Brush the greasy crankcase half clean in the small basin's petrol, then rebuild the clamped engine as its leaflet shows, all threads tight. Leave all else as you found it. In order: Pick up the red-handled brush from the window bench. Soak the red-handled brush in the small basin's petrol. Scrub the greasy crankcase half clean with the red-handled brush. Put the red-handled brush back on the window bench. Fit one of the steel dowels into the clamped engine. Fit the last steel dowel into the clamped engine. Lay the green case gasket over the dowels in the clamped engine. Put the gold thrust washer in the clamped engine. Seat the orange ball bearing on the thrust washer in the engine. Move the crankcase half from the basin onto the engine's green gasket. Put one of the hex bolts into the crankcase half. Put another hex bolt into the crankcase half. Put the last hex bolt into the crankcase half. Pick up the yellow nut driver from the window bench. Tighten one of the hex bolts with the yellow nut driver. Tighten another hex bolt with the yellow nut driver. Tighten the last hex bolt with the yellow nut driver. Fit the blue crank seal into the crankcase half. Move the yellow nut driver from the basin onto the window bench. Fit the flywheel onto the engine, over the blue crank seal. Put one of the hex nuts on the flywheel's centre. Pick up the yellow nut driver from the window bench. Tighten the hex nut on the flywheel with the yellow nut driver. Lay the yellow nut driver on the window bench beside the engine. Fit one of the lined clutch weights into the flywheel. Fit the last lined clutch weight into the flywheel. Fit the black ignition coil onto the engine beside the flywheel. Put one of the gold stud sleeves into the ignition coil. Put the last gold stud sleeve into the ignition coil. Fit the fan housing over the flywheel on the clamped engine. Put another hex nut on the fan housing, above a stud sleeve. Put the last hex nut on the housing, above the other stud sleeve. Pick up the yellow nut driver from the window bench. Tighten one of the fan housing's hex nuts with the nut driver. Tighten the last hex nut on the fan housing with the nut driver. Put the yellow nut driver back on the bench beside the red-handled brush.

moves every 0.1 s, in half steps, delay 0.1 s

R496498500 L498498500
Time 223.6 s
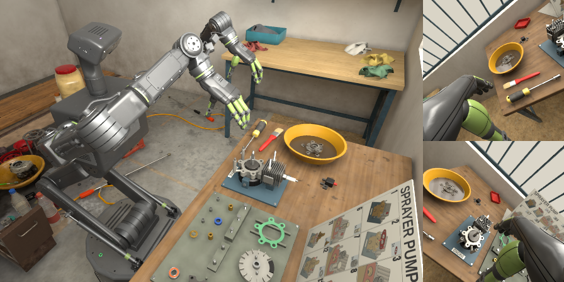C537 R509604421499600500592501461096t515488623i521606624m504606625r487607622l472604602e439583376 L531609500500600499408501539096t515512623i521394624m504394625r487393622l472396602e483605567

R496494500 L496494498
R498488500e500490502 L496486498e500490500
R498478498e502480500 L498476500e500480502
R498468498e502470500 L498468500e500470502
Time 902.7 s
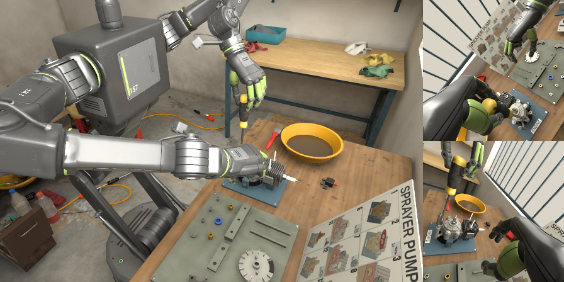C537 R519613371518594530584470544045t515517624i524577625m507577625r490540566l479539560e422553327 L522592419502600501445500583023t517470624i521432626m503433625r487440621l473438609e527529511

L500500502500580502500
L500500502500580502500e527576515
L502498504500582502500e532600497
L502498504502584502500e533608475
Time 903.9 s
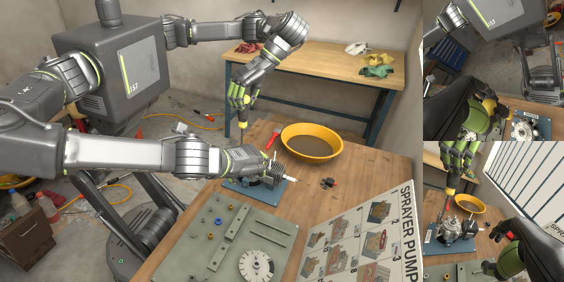C537 R520613371518594530584470544045t515517624i524577625m507577625r490540566l479539560e422552327 L523593420500600499598500517023t515470624i521433626m503433626r487440621l473438609e537561493

Lt500472490i500519494m502513495
Lt500473490
Lt501473490
Lt503471489i498517494
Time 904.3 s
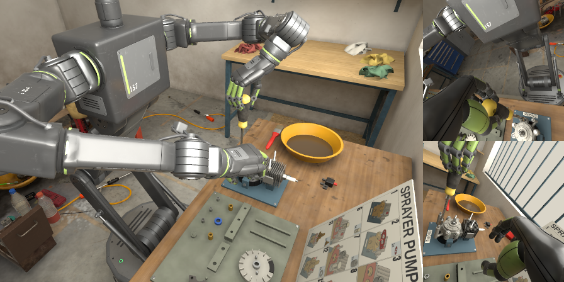C537 R519613371518594530584470544045t515517624i524577625m507577625r490540566l479539560e422553327 L523593420501600499599499515023t513472624i522434625m504433626r487440621l473438609e537561492

hold
Lt503478493i498512496m500510496
Lt501492498i500504499m500503499
Lt500501500i501499500m500499500r500499500l500499500
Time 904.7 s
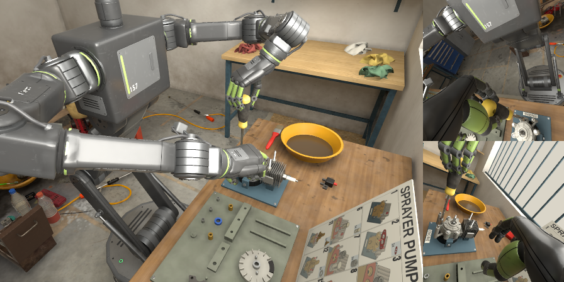C537 R519613371518594530584470544045t515517624i524577625m507577625r490540566l479539560e422553327 L523593420501600500599499516024t512472624i522434625m504432626r487440621l473438609e537561492

Lt500503500i501497500m501497500r500496500l500496500
Lt500504500i500496500m501495500r500494500l500494500
Lt501513500i499488500m500488500r500489500l499485500
Lt502510500i499491500m500491500r500488500l500487500
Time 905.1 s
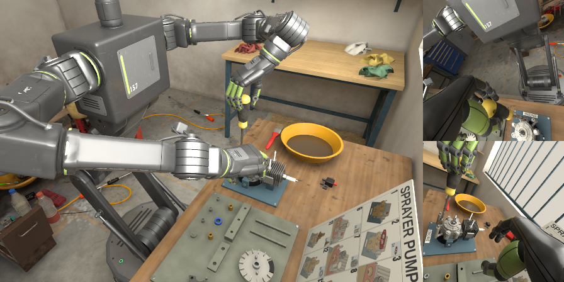C537 R519613371518594530584470544045t515517624i524577625m507577625r490540566l479539560e422553327 L523593420501600500599499516033t512477624i523430626m505427626r487435621l472433609e537561492

Lt502505500i499495500m499497500r500490500l500491500
Lr500494500
hold
hold
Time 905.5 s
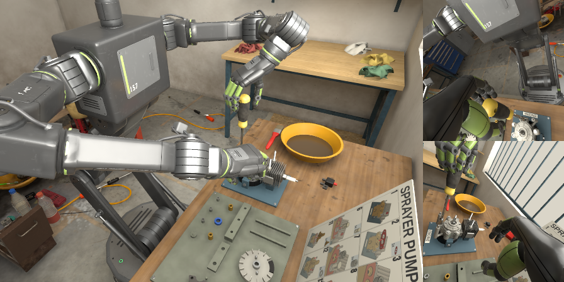C537 R519613371518594530584470544045t515517624i524577625m507577625r490540566l479539560e422553327 L523593420501600500599499516047t514484624i521422626m504422626r487423621l472421609e537561492

L500498504500494500500
L500498502500484500500
L498498502500456500500
L496498502500428500500
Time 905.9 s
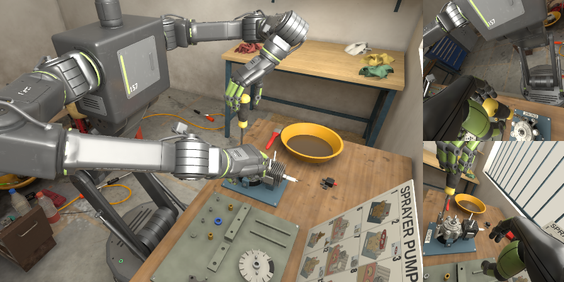C537 R519613371518594530584470544045t515517624i524577625m507577625r490540566l479539560e422553327 L523593420501600500597499525047t515484624i521422626m504422626r487422621l472421609e537561493

L496498502500410500500e500490576
L498498502500400500500
L496498500498398500500l500499500
L496498498498400502500e486456559
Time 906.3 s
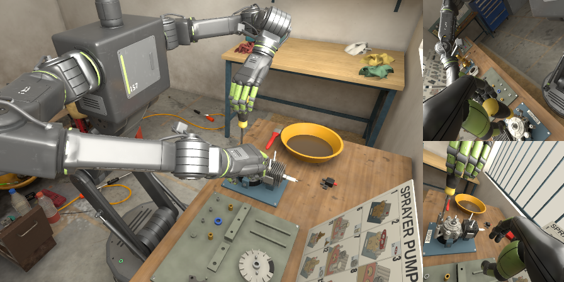C537 R520613371518594530584470544045t515517624i524577625m507577625r490540566l479539560e422553327 L523593420501600502558498582047t515484624i521422626m504422626r487422621l472421609e537559509

L496498498498406502500
L496498500498412500500
L498498500498416500500
L498498500500416500500e492452483
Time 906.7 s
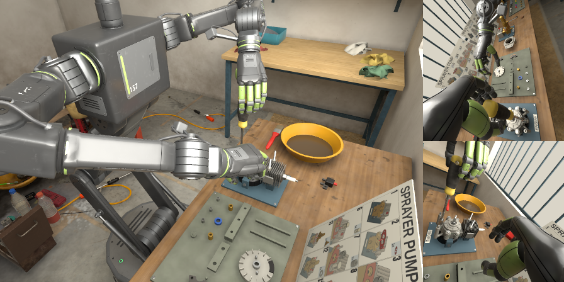C537 R519613371518594530584470544045t515517624i524577625m507577625r490540566l479539560e422553327 L522593419500600500491500600047t515484624i521422626m504422626r487422621l472420609e535550518

L498498500500414500500e490442465
L500498500500410500500
L500498502502404500500e489450427
L500498500502398498500
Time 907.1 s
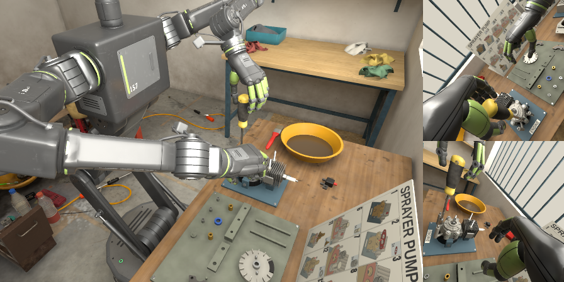C537 R520613371518594530584470544045t515517624i524577625m507577625r490540566l479539560e422553327 L522593419499600500431500573047t515484624i521422626m504422626r487422621l472420609e532539511

L500498500500394498500e478458397
L500498502500394498500
L500496502502394498500
L500498504502394500500e467480408
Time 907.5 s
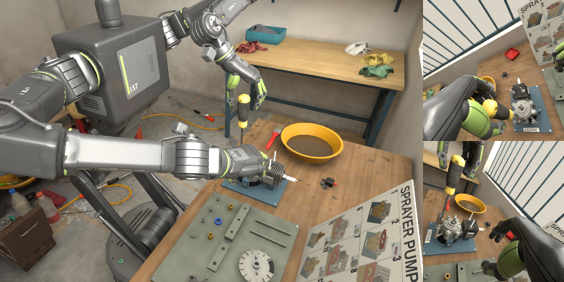C537 R519613371518594530584470544045t515517624i524577625m507577625r490540566l479539560e422553327 L523593418500600499401501512047t515484624i521422626m504422626r487422621l472420609e528530491

L498500504502396502500e454466419
L498498504502396500500e445460428
L500496504500396500500e450472437
L500496504500410498500e465488450
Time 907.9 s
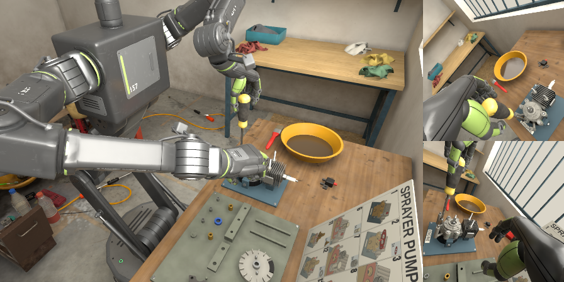C537 R519613371518594530584470544045t515517624i524577625m507577625r490540566l479539560e422553327 L523593418500600500429500429047t515484624i521422626m504422626r487422621l472420609e519523473

L500498504500430500500
L500498504500458500500
L500498504500484500500
hold
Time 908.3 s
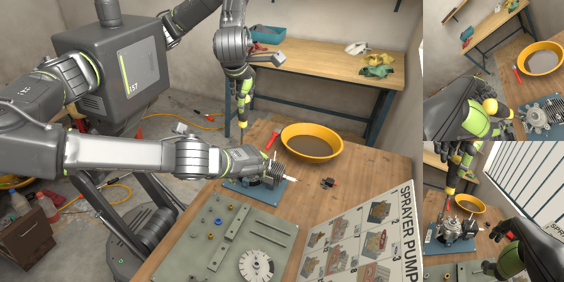C537 R520613371518594530584470544045t515517624i524577625m507577625r490540566l479539560e422552327 L523592419501600500467501405047t515484624i521422626m504422626r487422621l472420609e515522466

hold
hold
hold
Lt500495500i500506500m500506500r500505500l500506500
hold
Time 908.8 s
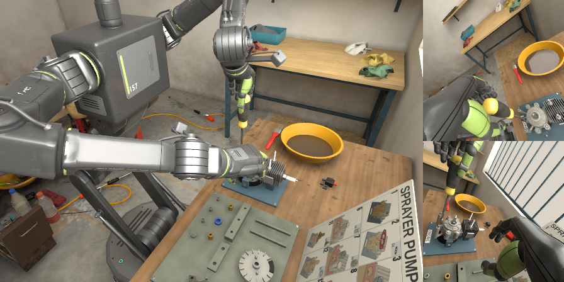C537 R519613371518594530584470544045t515517624i524577625m507577625r490540566l479539560e422553327 L523592418501600500468500405047t515484624i521422626m504422626r487422621l472420609e515522466

Lt500495500i500506500m500506500r500505500l500505500
Lt500496500i500506500m500506500r500505500l500505500
Lt500496500i500506500m500506500r500505500l500505500
Lt500496500i500506500m500506500r500505500l501505500
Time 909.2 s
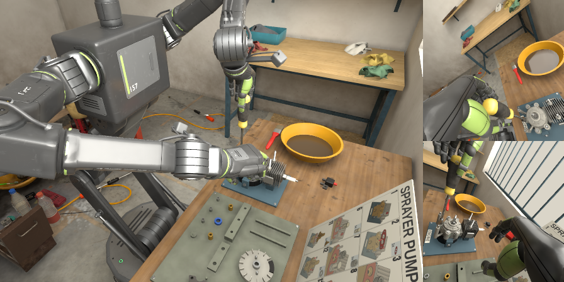C537 R520613371518594530584470544045t515517624i524577625m507577625r490540566l479539560e422553327 L523592418501600500467500405034t515478624i521430626m504430626r487429621l472427609e515522466

Lt500495500i500506500m500506500r500505500l501505500
Lt501500500i500506500m500501499r500505500l500505500
Lt501487497i499507498m500504498r500508500l500507500
Lt503470490i499514495m501508497
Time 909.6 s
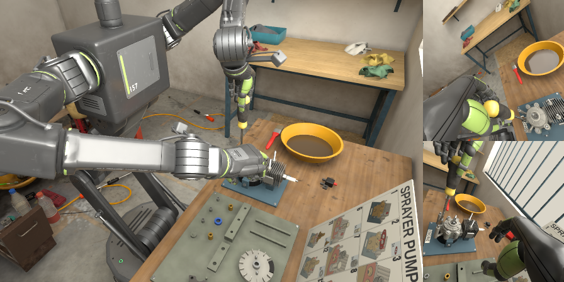C537 R519613371518594530584470544045t515517624i524577625m507577625r490540566l479539560e422553327 L523592418501600500467500405027t515477625i521436626m504435626r487435621l473434609e515522466

Lt504462485i499517493m501510496
Lt503470489i499516494
L500498504500510500500t502472490i499517493
L500498504500536500500i499518493
